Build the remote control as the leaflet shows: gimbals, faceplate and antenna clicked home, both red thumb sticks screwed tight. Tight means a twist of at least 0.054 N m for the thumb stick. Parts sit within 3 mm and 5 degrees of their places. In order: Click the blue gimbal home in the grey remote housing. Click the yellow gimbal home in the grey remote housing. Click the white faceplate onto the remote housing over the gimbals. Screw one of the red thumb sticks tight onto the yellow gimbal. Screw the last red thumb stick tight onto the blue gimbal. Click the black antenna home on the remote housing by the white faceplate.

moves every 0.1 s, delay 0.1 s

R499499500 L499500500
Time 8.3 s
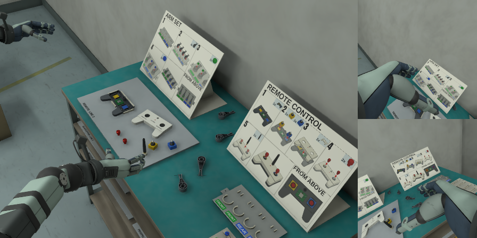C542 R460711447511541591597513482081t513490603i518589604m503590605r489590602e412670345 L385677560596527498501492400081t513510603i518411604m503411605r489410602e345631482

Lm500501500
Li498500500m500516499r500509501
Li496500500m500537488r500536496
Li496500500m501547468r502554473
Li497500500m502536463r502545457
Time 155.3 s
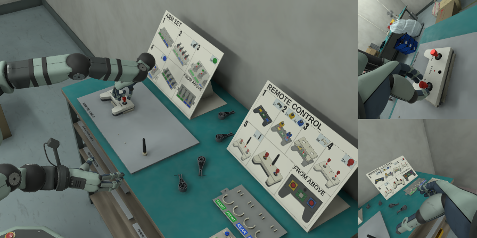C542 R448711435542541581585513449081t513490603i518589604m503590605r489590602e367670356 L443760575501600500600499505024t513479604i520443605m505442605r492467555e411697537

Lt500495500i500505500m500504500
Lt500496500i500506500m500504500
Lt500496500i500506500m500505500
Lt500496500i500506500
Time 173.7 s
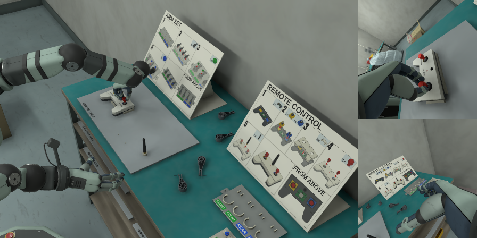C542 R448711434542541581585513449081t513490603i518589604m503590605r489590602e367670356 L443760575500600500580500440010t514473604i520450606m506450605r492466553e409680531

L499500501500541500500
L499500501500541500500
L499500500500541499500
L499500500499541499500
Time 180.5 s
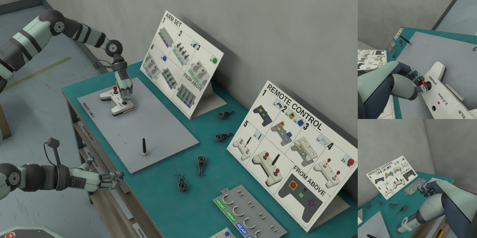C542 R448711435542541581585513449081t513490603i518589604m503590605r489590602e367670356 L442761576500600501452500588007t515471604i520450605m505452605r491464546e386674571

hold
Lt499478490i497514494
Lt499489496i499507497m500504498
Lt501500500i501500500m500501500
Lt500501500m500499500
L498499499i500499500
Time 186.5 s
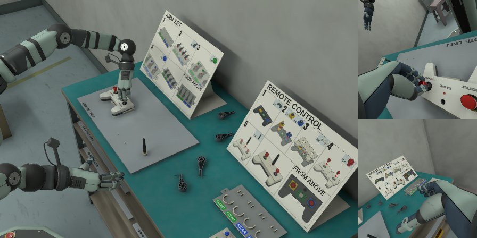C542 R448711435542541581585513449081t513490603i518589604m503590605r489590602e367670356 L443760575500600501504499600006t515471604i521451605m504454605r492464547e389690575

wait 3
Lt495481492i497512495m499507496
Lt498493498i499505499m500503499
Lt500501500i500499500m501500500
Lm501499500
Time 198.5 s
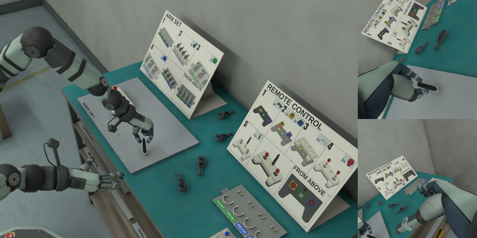C542 R448711434542541581585513449081t513490603i518589604m503590605r489590602e367670356 L468756508501600500400501497006t513474604i513448605m505464562r492466556e394656507

Lt500496500i500504500
Lt500496500i501504500
Lt500495500i501504500
Lt500496499i500504499r500500499
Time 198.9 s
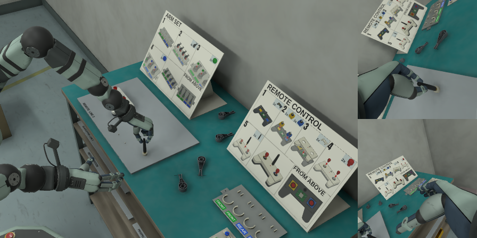C542 R448711434542541581585513449081t513490603i518589604m503590605r489590602e367670356 L468756508501600500400501497001t513470605i514451606m505463562r492466556e394656507

Lt501492497i501508497m500500498r500500498
Lt501489495i502511495m500500497
L499497501t501489496i502510496r500500498
L499493501t501488496i502511496m500500497r500500498
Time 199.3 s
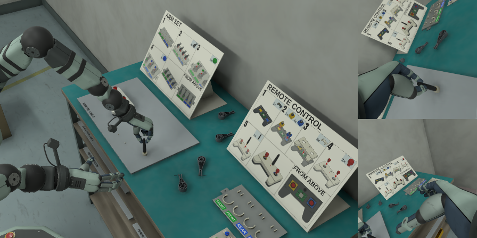C542 R448711434542541581585513449081t513490603i518589604m503590605r489590602e367670356 L468755508500600500400500497000t513469604i514453605m505463560r492466554e394656507

L499486501r500500498
L499480501m500500497r500500498
L498471503
L497465506m500500497r500500498
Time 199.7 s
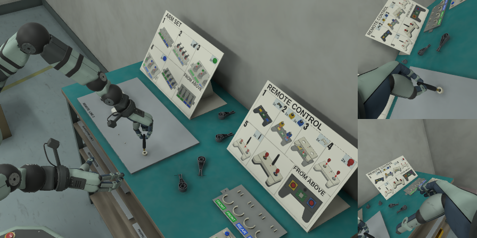C542 R448711434542541581585513449081t513490603i518589604m503590605r489590602e367670356 L467747509501600500400501497000t513469604i514452605m505463557r492466552e390651508

L494460516500499500500
L491458526500497500500
L487466538500494500500m500500498r500500498
L484481547500492500500
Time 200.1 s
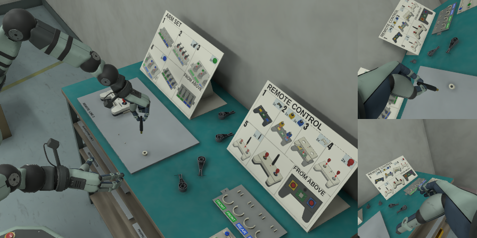C542 R448711434542541581585513449081t513490603i518589604m503590605r489590602e367670356 L464731518501600500400501492000t513469604i514452605m505463554r492466550e381642513

L482493552500491501500
L482498554500490501500t502489497m500499499r500499498
L482500554500489500500
L482500553500489500500
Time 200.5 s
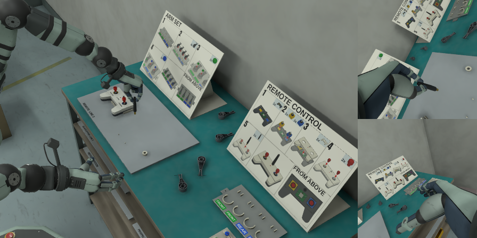C542 R448711434542541581585513449081t513490603i518589604m503590605r489590602e367670356 L457730541500600500403500478000t513469604i514452605m505462553r492465547e377639522

L481500553500489500500
L481499553501489500500
L482499554501489500500
L482500553500489500500
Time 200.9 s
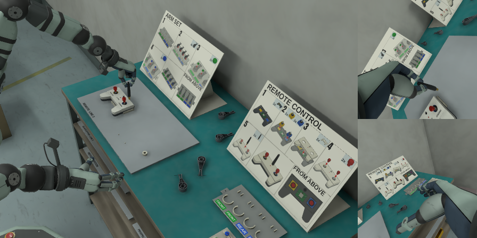C542 R448711434542541581585513449081t513490603i518589604m503590605r489590602e367670356 L449730563500600500407500462000t513469605i514452605m505462553r492465547e375638532

L482506552500489500500
L483514550500490500500
L486526539501492500500
L491536525501494500500
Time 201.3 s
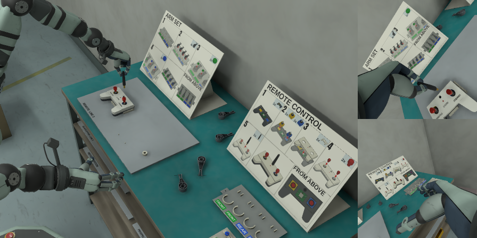C542 R448711435542541581585513449081t513490603i518589604m503590605r489590602e367670356 L442736583500600500414500450000t513469605i514452605m505462553r492465547e376641543

L495535512
L497527505500499500500
L498515501
L498505500
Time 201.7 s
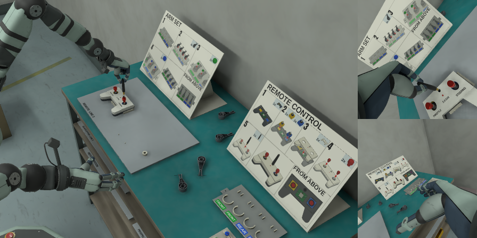C542 R448711435542541581585513449081t513490603i518589604m503590605r489590602e367670356 L441748587500600500415500447000t513469605i514452605m505462553r492465547e381647548

hold
hold
hold
hold
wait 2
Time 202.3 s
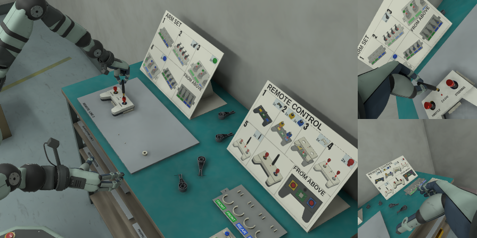C542 R448711435542541581585513449081t513490603i518589604m503590605r489590602e367670356 L441748587500600500415500447000t513469605i514452605m505462553r492465547e381647548

L499499499
hold
L499499499
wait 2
L498499500501500498500
L497500499502500497500
L497501499502500498500
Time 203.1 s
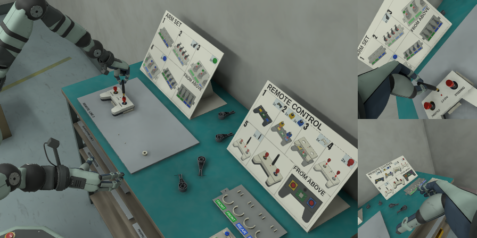C542 R448711435542541581585513449081t513490603i518589604m503590605r489590602e367670356 L441748587502600501415502447000t513469605i514452605m505462553r492465547e381647547

L498502500
L498503500
L499504500
L499505500t502489496r500499500
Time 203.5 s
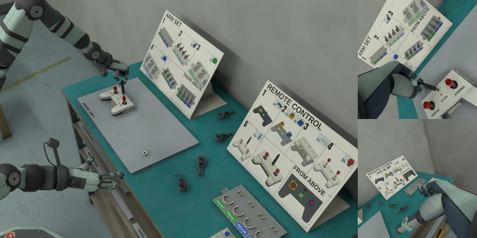C542 R448711435542541581585513449081t513490603i518589604m503590605r489590602e367670356 L440749586503600502415504447000t513469605i514452605m505462553r492465547e382648547

L499505500
L499505500
L499505500
hold
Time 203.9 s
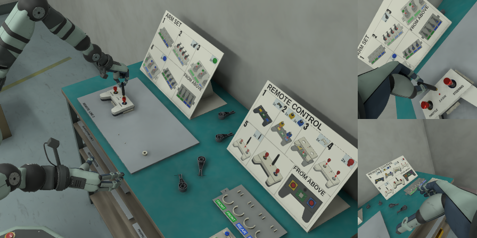C542 R448711435542541581585513449081t513490603i518589604m503590605r489590602e367670356 L441751587503600502415503447000t513469604i514452605m505462553r492464547e383649548

hold
hold
Lt502492497i501508497
Lt500497499i500503499
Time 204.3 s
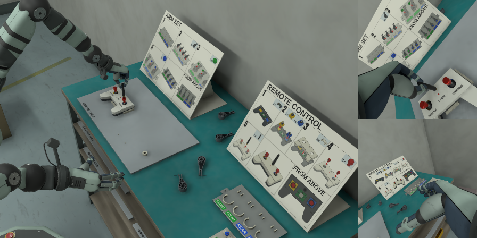C542 R448711435542541581585513449081t513490603i518589604m503590605r489590602e367670356 L441752586503600502415503447000t513469604i514452605m505462553r492464547e383649548

Lt500501500i500499500
hold
Lt500501500i500499500
Lt500501500i500499500
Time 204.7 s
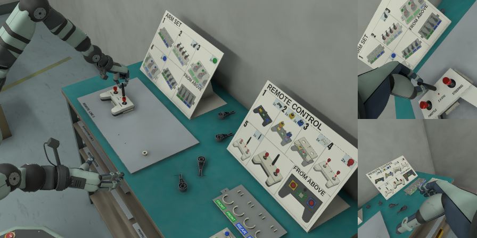C542 R448711435542541581585513449081t513490603i518589604m503590605r489590602e367670356 L441752586503600502415503447002t513471605i514450605m505462553r492464547e383649548

Lt500503500i500497500
Lt500507500i500494500m500501502r500501502
Lt500509500i499491500m500502504r500502505
Lt500508500i499492500m500501506r500502506
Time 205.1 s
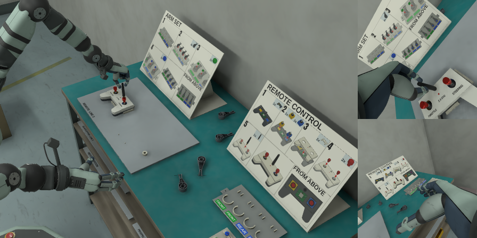C542 R448711435542541581585513449081t513490603i518589604m503590605r489590602e367670356 L441752586503600502415504447010t513477605i514445605m505463554r492465549e383649548

Lm500500505r500501505
Lm500500505r500500504
Lm500500502
Lm500500502
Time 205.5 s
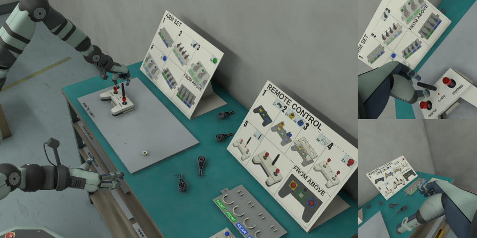C542 R448711435542541581585513449081t513490603i518589604m503590605r489590602e367670356 L441752586503600502415503447017t513481605i513440605m505464560r492466555e383649548

L499499500m500500502
L499494500
L499488500
L499484500499500501500
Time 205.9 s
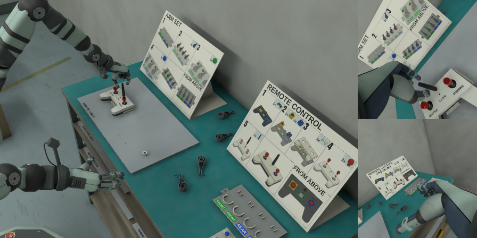C542 R448711435542541581585513449081t513490603i518589604m503590605r489590602e367670356 L441750587503600502415504447017t513481605i513440605m505464562r492466555e382648548

L498484500498500502500
L495489498498500502500
L491495496
L488499494
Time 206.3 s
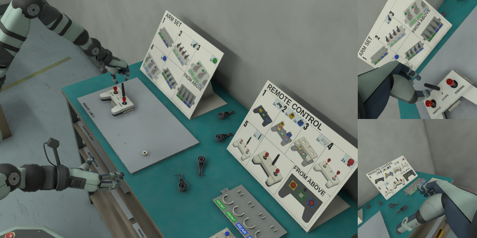C542 R448711435542541581585513449081t513490603i518589604m503590605r489590602e367670356 L439745586500600500415500447017t513481605i513440605m505464562r492466555e379645546

L487500494
L491500496
hold
L499500499
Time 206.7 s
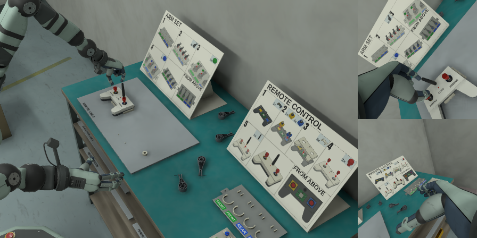C542 R448711435542541581585513449081t513490603i518589604m503590605r489590602e367670356 L435745584500600500415500447017t513481605i513440605m505464562r492466555e377644546

hold
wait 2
L499501501
L499503501
L499504501
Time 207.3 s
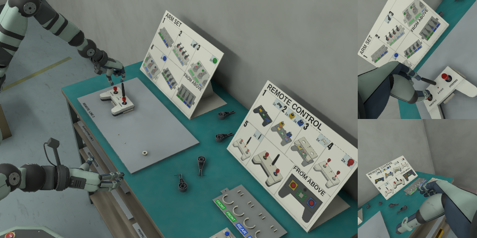C542 R448711435542541581585513449081t513490603i518589604m503590605r489590602e367670356 L436746584500600500415500447017t513481605i513440605m505464562r492466555e378644546

L499503500
L498504500
L497507499
L496511500
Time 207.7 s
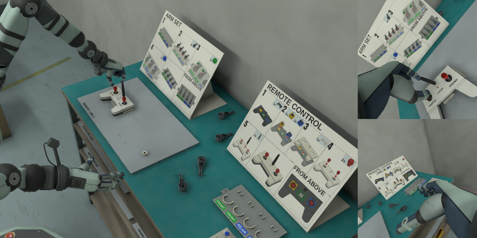C542 R448711434542541581585513449081t513490603i518589604m503590605r489590602e367670356 L436747584501600501415501447017t513481605i513440605m505464562r492466555e378645547

L496514500i500498500
L496516501i499497501
L495517501i499495502
L496516501i498491503
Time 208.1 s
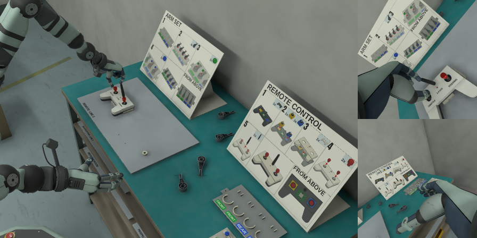C542 R447711434542540581585513449081t513490603i518589604m503590605r489590602e367670356 L435748584503600502415503447013t513481605i514448603m505464562r492466555e379646547

Li498487504
L497511501498500503500i498485504
L498506501i498483504
L499503501i498482503
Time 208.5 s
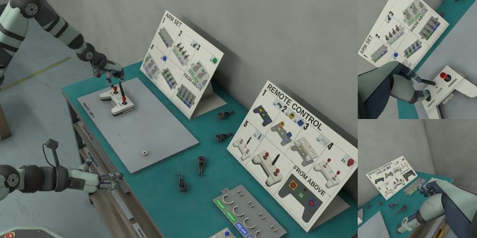C542 R447711434542541581585513449081t513490603i518589604m503590605r489590602e368670356 L435748584503600501415503448014t513481605i513446604m505464562r492466555e378645547

L499501501i499484501
hold
Li500499500
Li500503500
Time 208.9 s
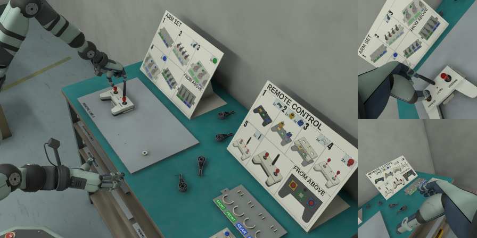C542 R448711435542541581585513449081t513490603i518589604m503590605r489590602e367670356 L436748584501600500415501447023t513481605i512428606m505464562r492466555e378645547

Li501506500
Li501508500
L499500500i501508500
Li501507500
